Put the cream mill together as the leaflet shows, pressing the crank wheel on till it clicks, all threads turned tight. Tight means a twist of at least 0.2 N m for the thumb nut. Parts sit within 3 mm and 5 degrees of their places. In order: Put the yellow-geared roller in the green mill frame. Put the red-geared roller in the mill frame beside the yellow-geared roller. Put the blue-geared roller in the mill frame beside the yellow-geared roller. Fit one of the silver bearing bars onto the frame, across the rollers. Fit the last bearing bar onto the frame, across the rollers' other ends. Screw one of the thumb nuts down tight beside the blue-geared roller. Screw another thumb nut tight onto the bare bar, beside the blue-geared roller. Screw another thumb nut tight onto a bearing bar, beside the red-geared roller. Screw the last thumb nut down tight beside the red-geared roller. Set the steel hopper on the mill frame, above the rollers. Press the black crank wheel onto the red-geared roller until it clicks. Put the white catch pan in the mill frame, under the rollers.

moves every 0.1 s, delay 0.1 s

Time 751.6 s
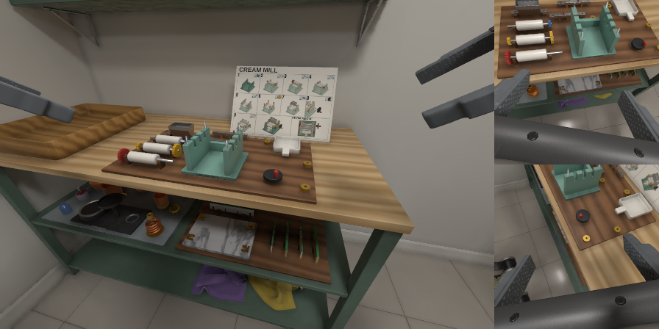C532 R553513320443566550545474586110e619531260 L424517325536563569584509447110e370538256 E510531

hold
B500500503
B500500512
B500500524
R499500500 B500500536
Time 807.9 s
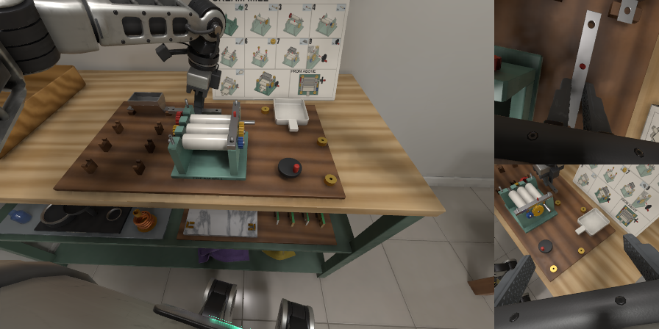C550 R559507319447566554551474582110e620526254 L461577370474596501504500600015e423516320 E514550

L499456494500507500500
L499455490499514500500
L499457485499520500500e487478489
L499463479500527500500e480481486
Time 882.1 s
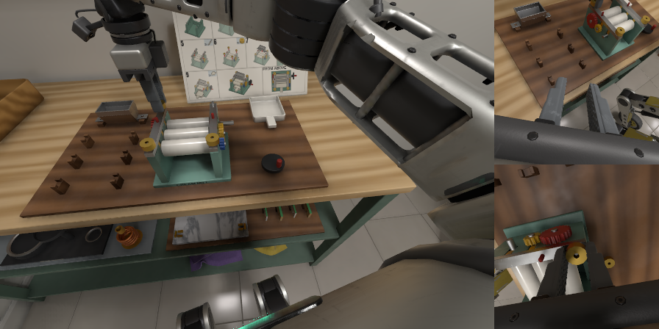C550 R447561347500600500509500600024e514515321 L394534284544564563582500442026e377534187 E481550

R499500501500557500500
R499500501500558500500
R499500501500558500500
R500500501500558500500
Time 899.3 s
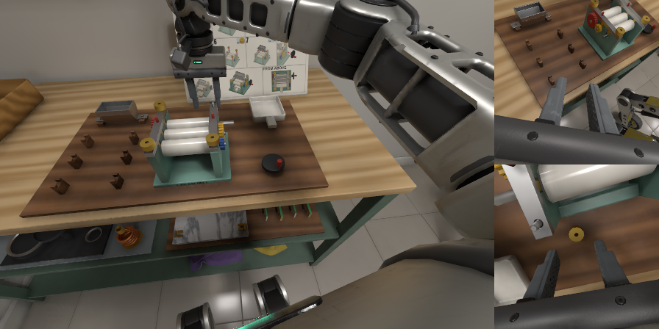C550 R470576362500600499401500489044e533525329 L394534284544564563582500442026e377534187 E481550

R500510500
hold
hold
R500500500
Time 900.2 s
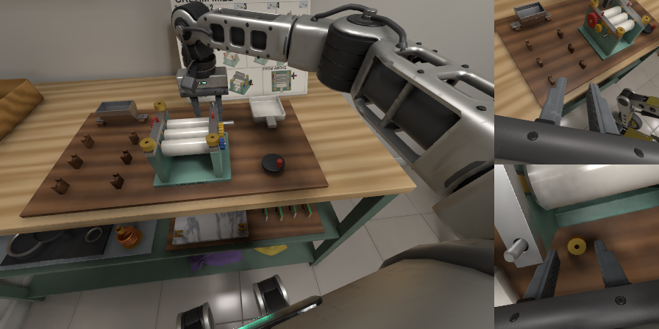C550 R470585362500600499401500486044e534529329 L394534284544564563582500442026e377534187 E481550

R500513500
R500508500
R500503500
hold
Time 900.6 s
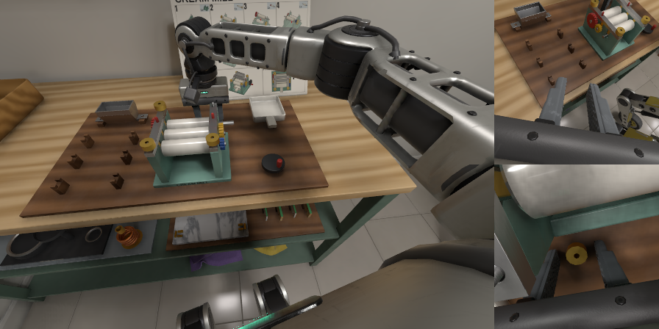C550 R470588362500600499401500486044e534531329 L394534284544564563582500442026e377534187 E481550

R500500500500500500460
R500500500500500500460
R500500500500500500468
hold
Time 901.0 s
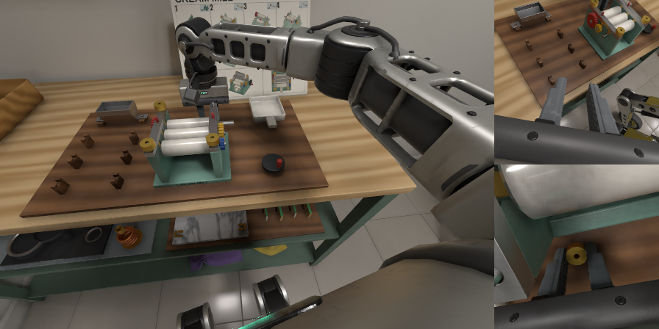C550 R470588362500600499401500486023e534531329 L394534284544564563582500442026e377534187 E481550

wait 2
R500495500
R500488500
R500477500
R500468499500499500500
R501459499500498500500
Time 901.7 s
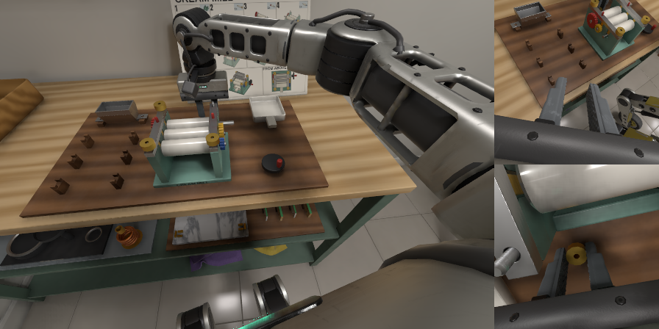C550 R470579362500600499401500486023e534526329 L394534284545564563582500442026e377534187 E481550

R502453498500496500500
R502454496500493500500
R503459493500490500500
R504468491500487500500
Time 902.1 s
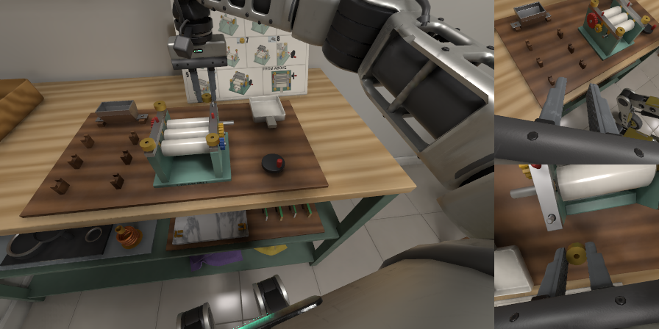C550 R471559360500600500403500475023e534517328 L394534284545564563582500442026e377534187 E481550

R505477490500484500500
R506485489500482499500
R506491489500482499500
R506495489499482500500
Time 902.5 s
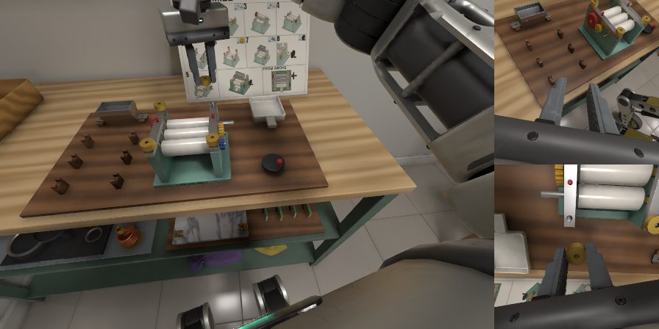C550 R473552356500600500411500454023e538513328 L394534284545564563582500442026e377534187 E481550

R505499489499482500500
R505506490500484500500
R504511491500486500500
R503512494499491500500
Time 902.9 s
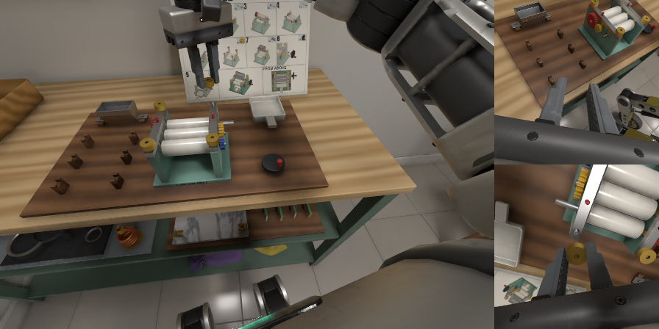C550 R475553352500600500426500433023e542515329 L394534284545564563582500442026e377534187 E481550

R502511497499495500500
hold
R500501500
hold
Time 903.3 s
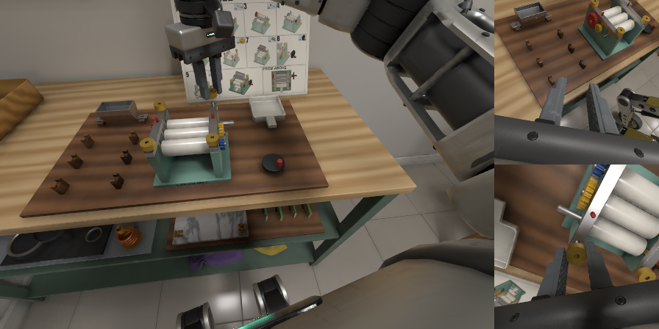C550 R476556350500600499431499428023e543516329 L394534284544564563582500442026e377534187 E481550

R500500500
R500501500
R500505500501500501500
R499510500
R499512500
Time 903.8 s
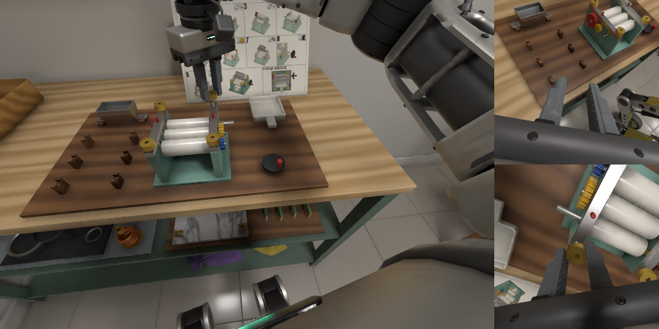C550 R476559350500600500431499428023e544518330 L394534284544564563582500442026e377534187 E481550

R500512500
R500507500
R500502499
hold
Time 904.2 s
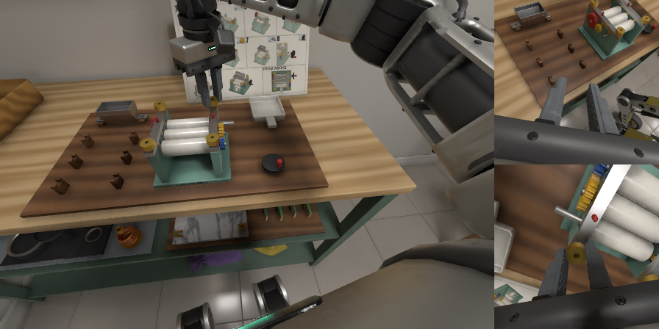C550 R476561351500600500431500428022e544519330 L394534284544564563582500442026e377534187 E481550

hold
R500502499500523500500e499496500
R500502499500547500500
R500502499499554500500
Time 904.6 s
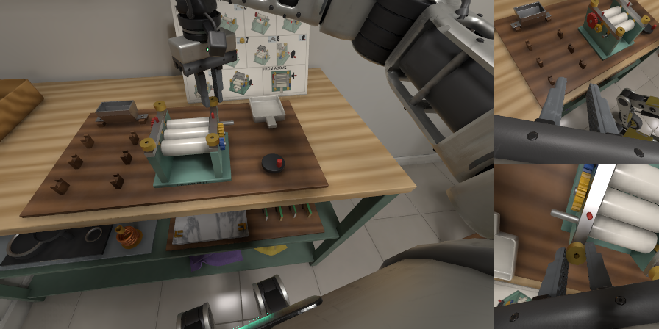C550 R476561351500600501411500455022e544518330 L394534284544564563582500442026e377534187 E481550

R500502499499555500500
R500502499499555499500
R500502499499555499500
R500502499500555500500
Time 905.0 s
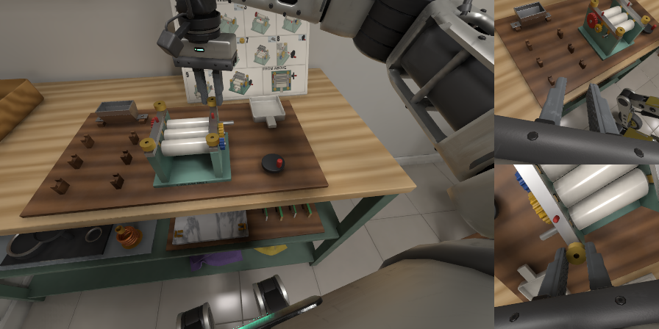C550 R476561351500600500407500536022e544517330 L394534284544564563582500442026e377534187 E481550

R499502499500555500500
R499502499499556499500
R499502499499556499500
R499502499500555500500e500494499
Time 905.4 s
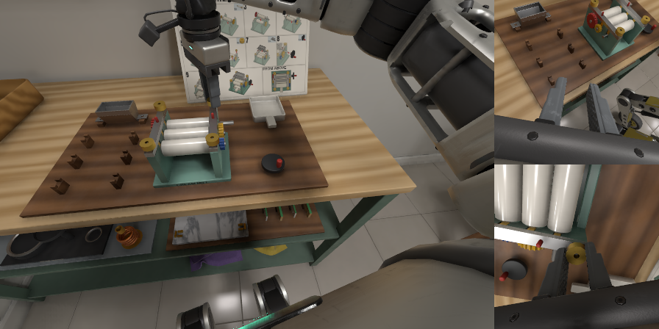C550 R476561351501600500474500597022e544516329 L394534284544564563582500442026e377534187 E481550

R499502499500555500500
R499502499499555499500
R499502499499555499500
R499501499500555500500
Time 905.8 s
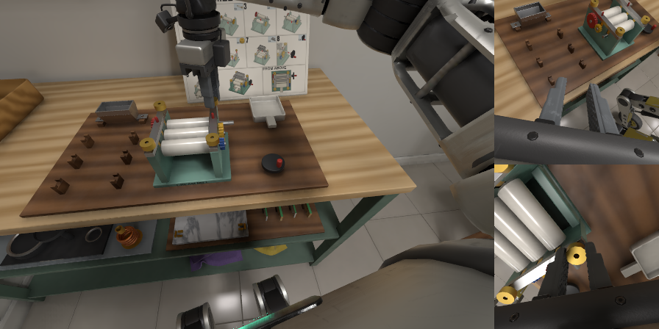C550 R476561351501600499545501589022e544514329 L394534284544564563582500442026e377534187 E481550

R499501500500555500500
R499501500500555499500
R499501500500555499500
R499501500500555500500
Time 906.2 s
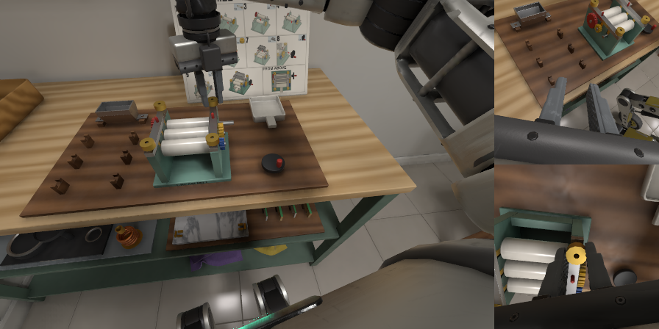C550 R476561350500600499599500516022e544512329 L394534284544564563582500442026e377534187 E481550

R499501500500555500500
R499501500500555499500e500493498
R499501500500555499500
R499501500500554499500
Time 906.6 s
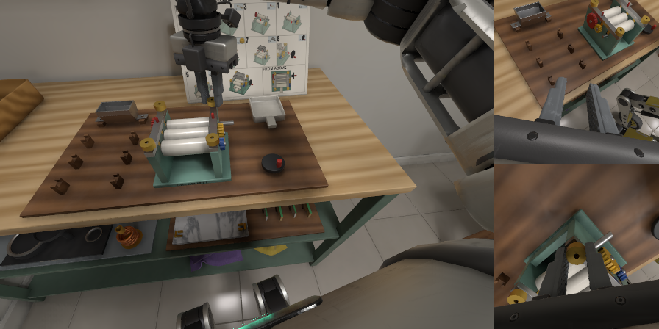C550 R476561351499600499578500437022e544510328 L394534284544564563582500442026e377534187 E481550

R500501500500554499500
R500501500500555500500
R500501500499551500500
R500501500499532500500
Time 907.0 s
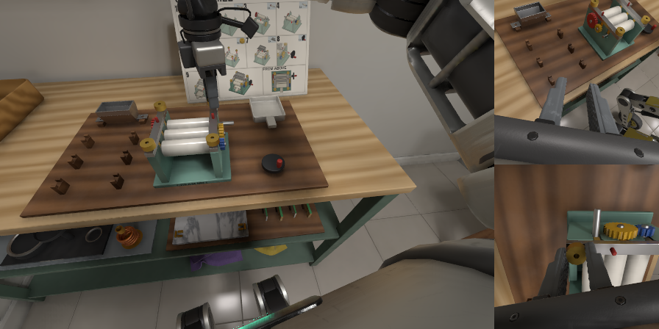C550 R476562351499600500513500401022e545508328 L394534284544564563582500442026e377534187 E481550

R500501500500507500510
R500501499500479500509
R500501499499457500500
R500500500499448500500
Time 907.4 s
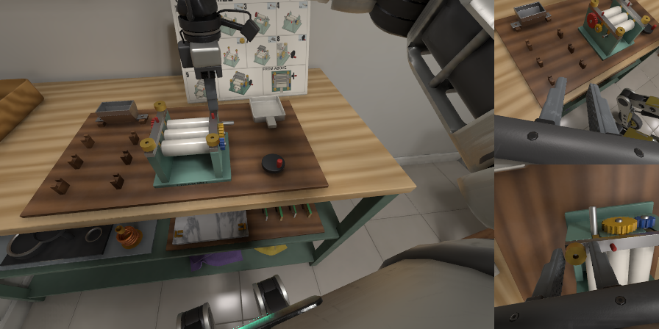C550 R476562350500600499541499409031e545509328 L394534284545564563582500442026e377534187 E481550

R500500501500446501500
R500500500500446501500e501501500
R500500500500446500500
R499499500501446500500
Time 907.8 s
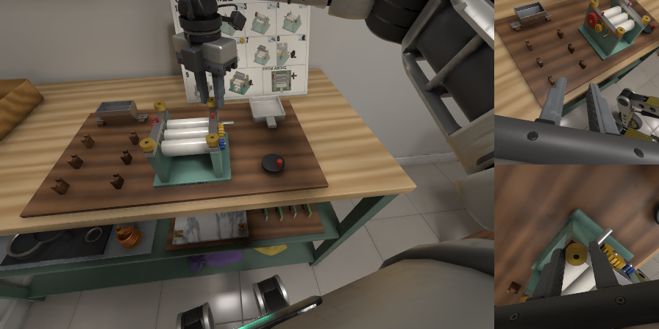C550 R476562350500600498595500468031e544510328 L394534284544564563582500442026e377534187 E481550

R500500500500446501500
R501500500500446501500
R501500500500447500500
R500500500500447500500
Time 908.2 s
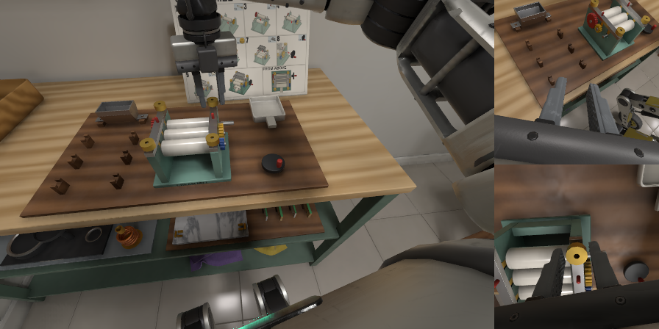C550 R476562350501600499588500548031e544513329 L394534284544564563582500442026e377534187 E481550

R499500500500446501500
R500500500500446501500
R500500500500446500500
R500500500500446500500
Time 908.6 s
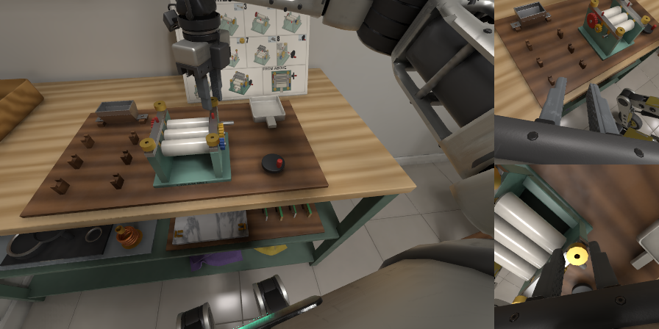C550 R476562350501600499524501597031e544515329 L394534284544564563582500442026e377534187 E481550

R500500500500446501500
R500501501500447501500
R500500500500447500500
R500500500500446500500
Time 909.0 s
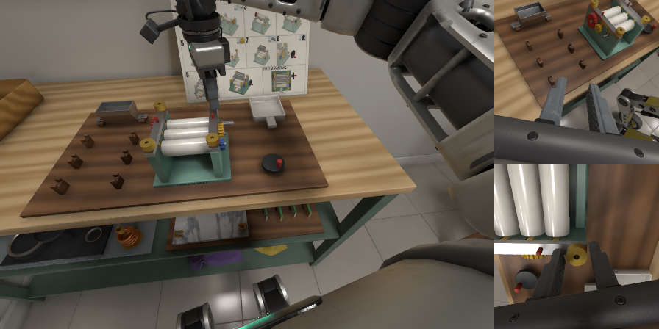C550 R476562350501600500446501584031e544517329 L394534284544564563582500442026e377534187 E481550

R500500500500446500500
R500500500500446501500
R499500500500446501500e501499500
R500500500500446500500
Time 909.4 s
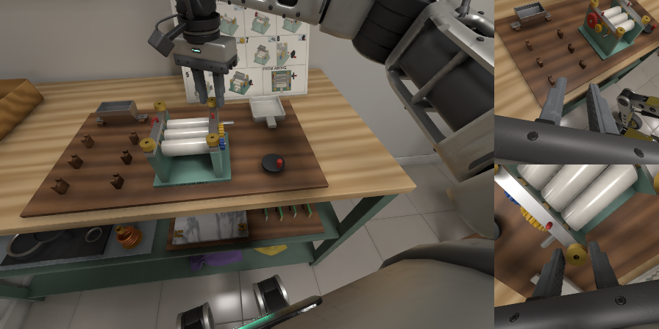C550 R476562350500600500401500517031e544517330 L394534284544564563582500442026e377534187 E481550

R500500500500450500500
R500500500500469500500
hold
R500500500500499500500
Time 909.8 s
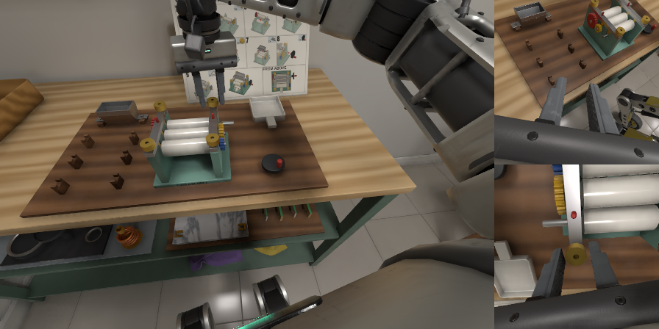C550 R476562350500600500405500469031e544518330 L394534284544564563582500442026e377534187 E481550

hold
R500500500500504500469
R500500500500525500500
R500500500500547500500
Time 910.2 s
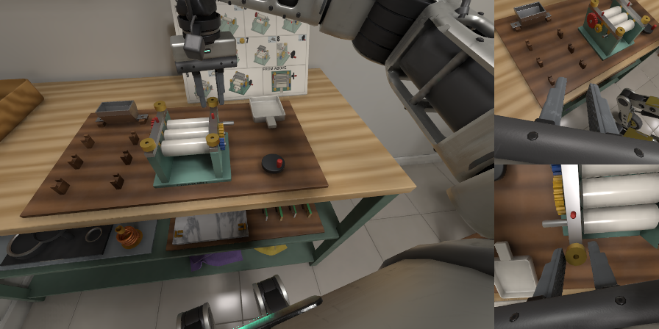C550 R476562351500600500401500485023e544518330 L394534284544564563582500442026e377534187 E481550

R500500500500557499500
R500500500500559499500
R500500500500559500500
R500500500500558500500
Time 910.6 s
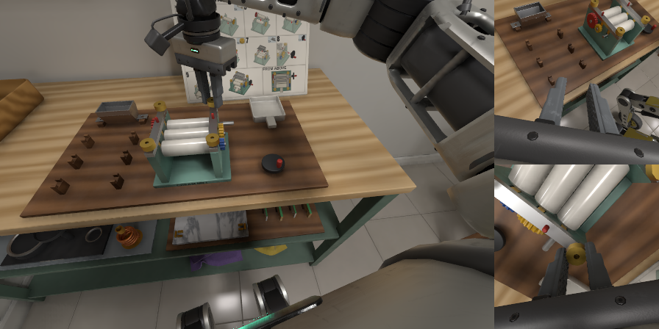C550 R476562351500600500426500567022e544517329 L394534284544564563582500442026e377534187 E481550

R500500500500558499500
R500500500500559499500
R500501499500559499500e499495499
R500501499500559500500
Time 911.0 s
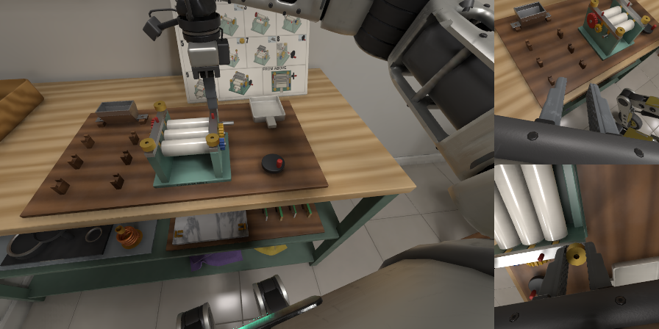C550 R476562350500600500517500599022e544515329 L394534284544564563582500442026e377534187 E481550

R500501499500559499500
R499501499499559499500
R499501499499558500500
R499501499500558500500e499493499
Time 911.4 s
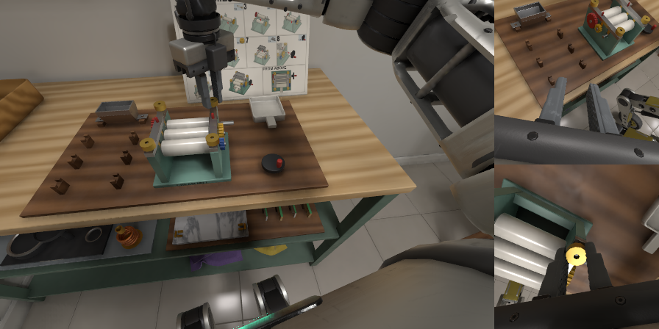C550 R476562350500600499582500558022e544514329 L394534284544564563582500442026e377534187 E481550

R500501499500559499500
R499501499500559499500
R499501499499558499500
R499501499499558500500
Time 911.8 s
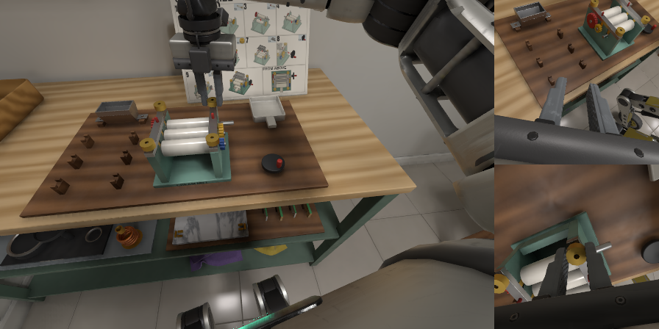C550 R476562351500600499596500472022e544511328 L394534284544564563582500442026e377534187 E481550

R499501499500559499500
R499501499500559499500
R499501500500559500500
R499501500499554500500
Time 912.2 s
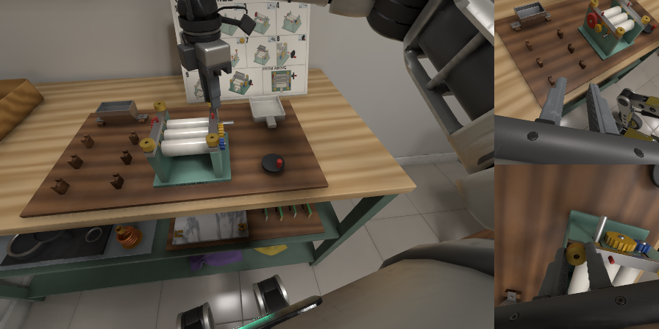C550 R476562351499600500528500404022e545509328 L394534284544564563582500442026e377534187 E481550

R499501500499534500500
R499501499500508500510
R499501499500479500509
R500500500499456500500e499503501
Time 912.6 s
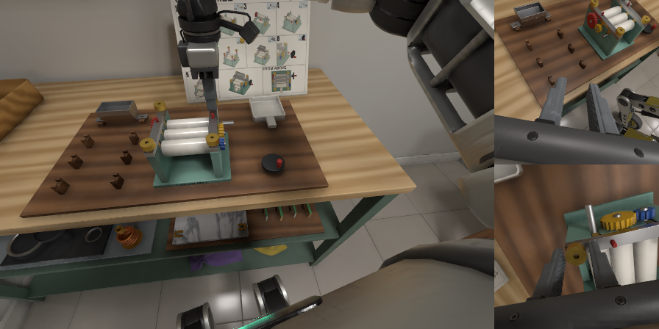C550 R476562350499600500523500403032e545509328 L394534284545564563582500442026e377534187 E481550

R501499501499448500500
R500500500500447501500
R500501500500446501500
R500500500500446500500
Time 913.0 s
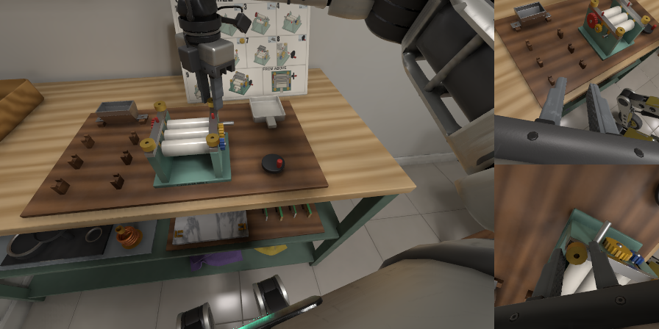C550 R476562350500600498591500459031e545511328 L394534284544564563582500442026e377534187 E481550

R500500500500446500500
R500500500500446501500
R501500500500446501500
R500500500500446500500
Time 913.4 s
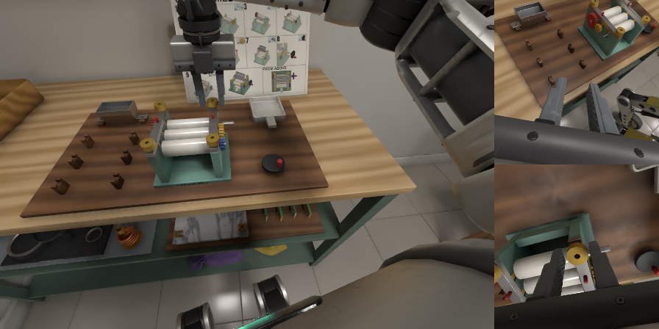C550 R476562350500600498596500529031e544513329 L394534284544564563582500442026e377534187 E481550

R500500500500446500500
R500500500500447501500
R500500500500447501500
R500500500500446501500
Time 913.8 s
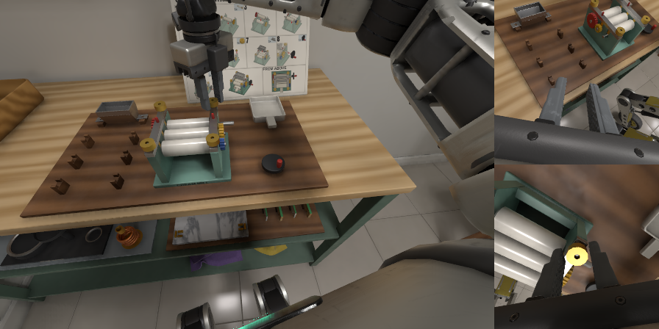C550 R476562350501600499534501594031e544515329 L394534284544564563582500442026e377534187 E481550

R500500500500446500500e499500500
R500500501500446500500
R500500500500446501500
R500501500500446501500
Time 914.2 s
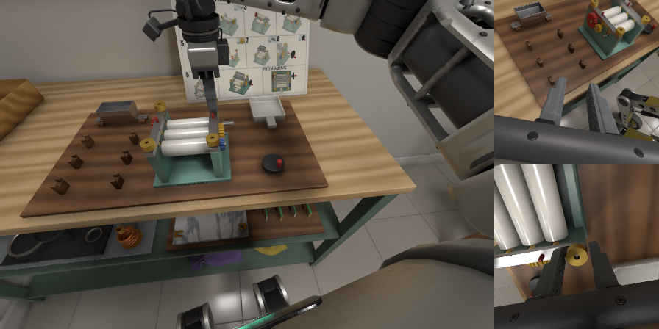C550 R476562350501600499454501589031e544516329 L394534284545564563582500442026e377534187 E481550

R500500500500446500500
R500500500500447500500
R500500500500447501500
R500500500500446501500
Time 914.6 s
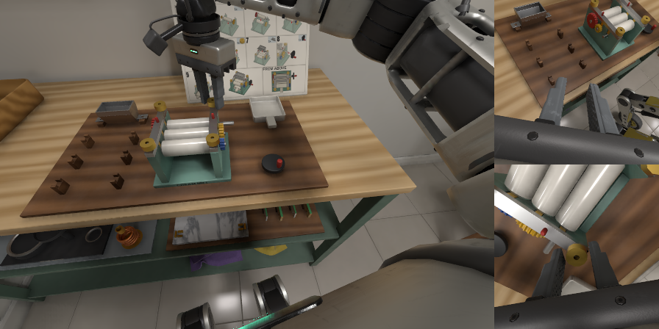C550 R476562350500600500404500527031e544518330 L394534284544564563582500442026e377534187 E481550

R500500500500446500500
R500500500500450500500
R500500500500469500500
R500500500500489500500
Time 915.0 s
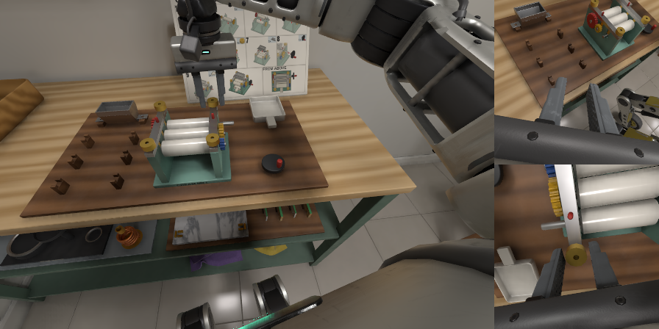C550 R476562350500600500404500470031e544519330 L394534284544564563582500442026e377534187 E481550

hold
hold
R500500500500524500469
R500500500500546500500
